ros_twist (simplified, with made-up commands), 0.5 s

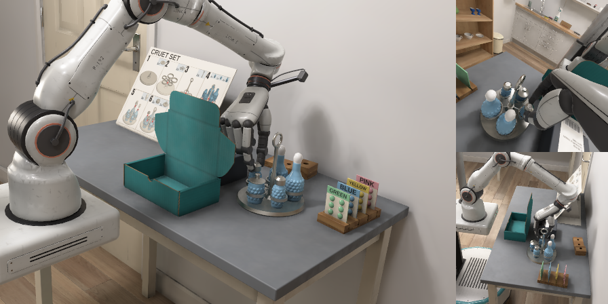R 541 -200 895, 3 -21 -98, -99 -14 -1, 10, tips 21 45 177, 22 89 178, 9 63 92, -15 60 82, -31 59 75. Base. Camera -476 -986 1388, 71 62 -35, 68 -73 8

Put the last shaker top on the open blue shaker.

twist: {linear: {x: 0.000, y: 0.001, z: 0.000}, angular: {x: 0.00, y: 0.00, z: 0.00}}
gripper: {position: 0.011}
thumb: {thumb_x: -0.001, thumb_y: -0.013, thumb_z: 0.002}
index: {index_x: -0.001, index_y: 0.014, index_z: 0.002}
middle: {middle_x: 0.000, middle_y: 0.000, middle_z: 0.000}
ring: {ring_x: 0.000, ring_y: 0.000, ring_z: 0.000}
little: {little_x: 0.000, little_y: 0.000, little_z: 0.000}
cmd_vel: {linear: {x: 0.000, y: 0.000}, angular: {z: 0.000}}
